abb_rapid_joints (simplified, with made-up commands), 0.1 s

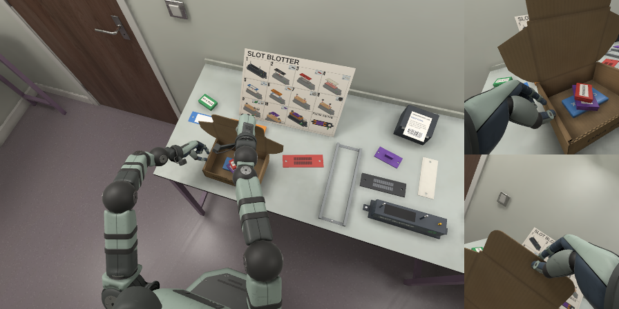R joints 141 -9 29 69 13 -5 13, 686 56 281, 40 38 -84, 90 0 43, 0, tips 13 35 104, 14 45 106, 5 37 59, -8 34 52. L joints 131 9 -19 88 -49 -3 17, 608 193 86, 0 -62 -78, -100 0 -1, 7, tips 16 -26 104, 13 -56 105, 6 -37 62, -8 -34 55. Torso joints 701. Base. Camera 219 -181 1184, 35 23 -91, 33 -94 -11
T_ROB_R: MoveAbsJ [141.1,-8.7,28.9,68.8,12.7,-5.0,13.5], v10, fine, tool0;
T_ROB_R: g_MoveTo 0.0;
T_ROB_R: Set_thumb [13.3,35.1,103.8];
T_ROB_R: Set_index [14.0,45.4,105.6];
T_ROB_R: Set_middle [5.3,36.9,58.6];
T_ROB_R: Set_ring [-8.2,34.1,52.2];
T_ROB_L: MoveAbsJ [130.7,9.3,-19.1,88.2,-49.2,-2.6,17.0], v10, fine, tool0;
T_ROB_L: g_MoveTo 7.3;
T_ROB_L: Set_thumb [16.3,-26.3,103.9];
T_ROB_L: Set_index [12.7,-55.9,105.3];
T_ROB_L: Set_middle [5.5,-36.6,62.2];
T_ROB_L: Set_ring [-8.5,-34.1,55.3];
Set_torso [701.3];
Set_base [0.0,0.0,0.0];

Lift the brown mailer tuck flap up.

T_ROB_R: MoveAbsJ [143.7,-8.7,28.7,77.9,12.6,8.3,14.1], v400, fine, tool0;
T_ROB_R: Set_thumb [15.4,54.0,95.3];
T_ROB_R: Set_index [17.6,24.8,96.0];
T_ROB_R: Set_middle [5.3,36.9,55.9];
T_ROB_R: Set_ring [-8.2,34.1,50.8];
T_ROB_L: MoveAbsJ [129.8,9.1,-18.9,88.3,-48.9,-2.5,16.7], v80, fine, tool0;
T_ROB_L: g_MoveTo 29.5;
T_ROB_L: Set_thumb [4.1,-9.1,105.1];
T_ROB_L: Set_index [12.0,-64.5,106.4];
T_ROB_L: Set_middle [5.5,-36.5,61.6];
T_ROB_L: Set_ring [-8.5,-34.1,55.4];
Set_base [-0.2,0.0,0.0];
